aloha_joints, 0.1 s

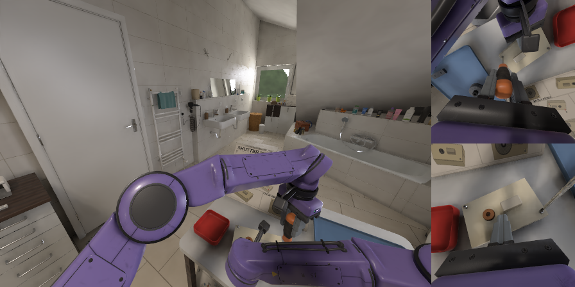R joints 101 21 74 116 17 113 80, 488 -41 56, 65 -21 -73, -31 -95 -1, 0. L joints 130 -14 62 57 110 104 152, 479 -125 209, 0 0 -100, 81 59 0, 29. Torso joints 687. Base. Camera 137 21 591, 90 21 -38, 23 -97 0
[2.263, -0.240, 1.090, 0.992, 1.914, 1.810, 2.660, 0.31, 1.758, 0.361, 1.285, 2.032, 0.300, 1.976, 1.390, 0.00, 0.687, 0.000, 0.000, 0.000]

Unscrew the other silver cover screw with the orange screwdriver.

[2.232, -0.246, 1.125, 0.959, 1.850, 1.850, 1.997, 0.00, 1.737, 0.363, 1.279, 2.018, 0.306, 1.960, 1.387, 0.00, 0.686, 0.000, 0.000, 0.000]
